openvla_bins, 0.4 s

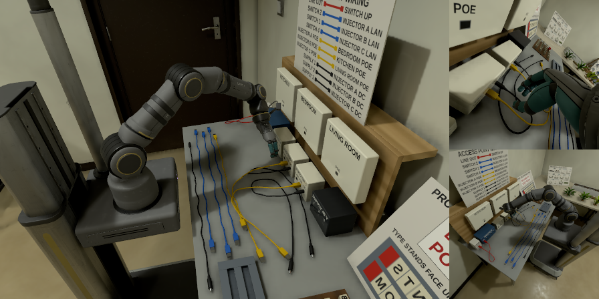R 175 9 1020, 21 79 58, 11 57 -82, 20, tips 13 23 104, 20 56 105, 6 56 105. Base. Camera 1455, -7 -81 -58

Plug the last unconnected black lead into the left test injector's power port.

116 121 121 128 128 128 64 128 128 128 128 128 128 128 128 128 128 128 128
